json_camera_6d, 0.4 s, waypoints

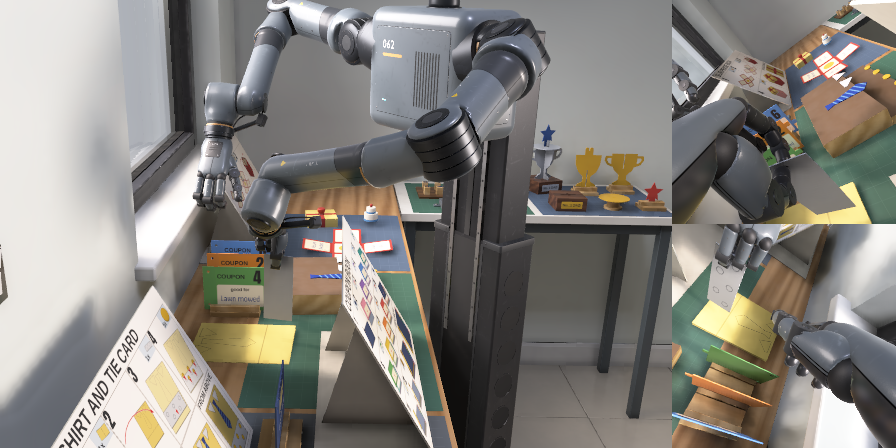R -247 -53 1591, 3 83 55, -19 55 -81, 0, tips 67 95 79, 27 81 104, 6 85 111, -16 79 106. L -119 78 1441, 0 85 53, 12 52 -84, 0, tips 17 -38 108, 24 -50 108, 6 -45 63, -14 -43 56. Base. Camera 717, 1 -95 -32
{"right": {"position": [-0.247, -0.053, 1.591], "rotation": [0.980, 0.081, -0.180, -0.195, 0.548, -0.813], "gripper": 0.000, "thumb": [0.067, 0.095, 0.079], "index": [0.027, 0.081, 0.104], "middle": [0.006, 0.085, 0.111], "ring": [-0.016, 0.079, 0.106]}, "left": {"position": [-0.119, 0.078, 1.441], "rotation": [0.993, -0.061, 0.101, 0.118, 0.525, -0.843], "gripper": 0.000, "thumb": [0.017, -0.038, 0.108], "index": [0.024, -0.050, 0.108], "middle": [0.006, -0.045, 0.063], "ring": [-0.014, -0.043, 0.056]}, "base": [0.000, 0.000, 0.000]}

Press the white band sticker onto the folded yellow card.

{"right": {"position": [-0.247, -0.053, 1.592], "rotation": [0.981, 0.080, -0.174, -0.189, 0.550, -0.813], "gripper": 0.000, "thumb": [0.067, 0.095, 0.079], "index": [0.027, 0.081, 0.104], "middle": [0.006, 0.085, 0.111], "ring": [-0.016, 0.079, 0.105]}, "left": {"position": [-0.117, 0.102, 1.464], "rotation": [0.978, -0.131, 0.164, 0.210, 0.613, -0.761], "gripper": 0.000, "thumb": [0.019, -0.047, 0.103], "index": [0.023, -0.043, 0.103], "middle": [0.006, -0.044, 0.064], "ring": [-0.013, -0.042, 0.057]}, "base": [0.000, 0.000, 0.000]}
